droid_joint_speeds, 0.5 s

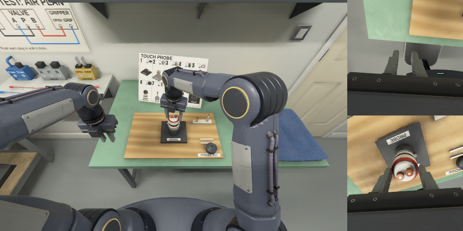R joints -35 46 -11 77 -11 67 48, 506 -1 148, 0 0 -100, -28 -96 0, 55. L joints -3 3 0 114 -22 66 12, 356 259 190, -1 0 -100, 1 -100 0, 25. Torso joints 522. Base. Head 0 49. Camera 51 1 683, 66 0 -76, 0 -100 0

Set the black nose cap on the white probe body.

[-0.01, -0.04, 0.00, -0.04, 0.00, 0.08, 0.00, 0.40, 0.00, 0.00, 0.00, 0.00, 0.00, 0.00, 0.00, 0.77, 0.000, 0.000, 0.000, 0.000, 0.00, 0.00]
